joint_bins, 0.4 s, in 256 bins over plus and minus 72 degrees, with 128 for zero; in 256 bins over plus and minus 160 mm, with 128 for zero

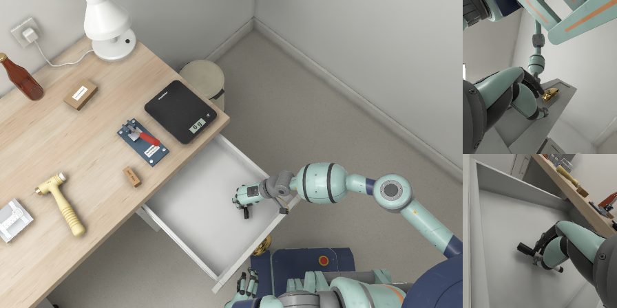R joints 77 -24 -125 53 -59 21 148, 414 309 748, -1 6 -100, -2 100 6, 9, tips 15 34 125, 24 57 125, 7 58 125, -10 43 56. L joints -11 64 -86 91 -126 -96 125, 176 310 735, 93 -16 -33, -20 52 -83, 31, tips 15 -24 124, 24 -70 126, 6 -70 125, -10 -40 66. Torso joints 398. Camera 103 382 2031, 37 -2 -93, -3 -100 1

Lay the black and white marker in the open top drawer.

127 128 128 127 128 128 127 0 129 128 128 128 128 128 128 128 128 128 128 128 128 128 128 128 128 128 128 83 128 128 128 128 128 128 128 128 128 128 128 128 128
